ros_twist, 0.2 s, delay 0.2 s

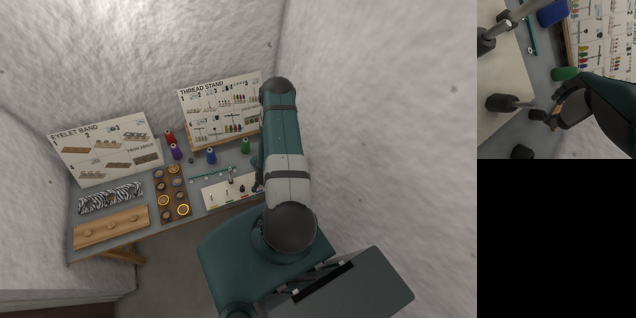R 422 -197 72, 7 -51 -86, 99 13 0, 34, tips 15 22 125, 21 71 125, 4 72 125. Base. Camera 1 143 1021, 46 -23 -86, -44 -90 0

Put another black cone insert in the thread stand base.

twist: {linear: {x: -0.003, y: -0.051, z: -0.082}, angular: {x: 0.00, y: 0.00, z: -0.09}}
gripper: {position: 0.034}
thumb: {thumb_x: 0.000, thumb_y: 0.000, thumb_z: 0.000}
index: {index_x: 0.000, index_y: 0.000, index_z: 0.000}
middle: {middle_x: 0.000, middle_y: 0.000, middle_z: 0.000}
cmd_vel: {linear: {x: 0.000, y: 0.000}, angular: {z: 0.00}}
